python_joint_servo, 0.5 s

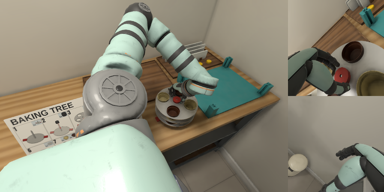R joints 5 90 26 92 -121 99 153, 402 -541 383, 0 0 -100, 100 0 0, 81, tips 13 -10 103, 18 89 104, 3 90 105. L joints 77 82 -100 126 -151 117 -55, 325 392 127, 0 0 -100, 18 -98 0, 41, tips 13 -12 105, 18 -65 105, 4 -67 106. Torso joints 364. Base. Head 67 48. Camera 36 72 613, 24 61 -75, 92 -39 -3
right.servo_j([0.085, 1.576, 0.455, 1.601, -2.111, 1.721, 2.671])
right.gripper.move(0.081)
right.move_thumb(0.013, -0.010, 0.103)
right.move_index(0.018, 0.089, 0.104)
right.move_middle(0.003, 0.090, 0.105)
left.servo_j([1.337, 1.432, -1.746, 2.203, -2.642, 2.043, -0.954])
left.gripper.move(0.041)
left.move_thumb(0.013, -0.012, 0.105)
left.move_index(0.018, -0.065, 0.105)
left.move_middle(0.004, -0.067, 0.106)
torso.move(0.364)
base.move(0.000, 0.000, 0.000)
head.move(1.175, 0.844)

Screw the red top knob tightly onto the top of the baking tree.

right.servo_j([0.082, 1.575, 0.460, 1.603, -2.112, 1.723, 2.671])
left.servo_j([1.208, 1.377, -1.522, 1.882, -2.234, 2.195, -0.523])
left.gripper.move(0.042)
left.move_index(0.018, -0.066, 0.105)
left.move_middle(0.004, -0.066, 0.105)
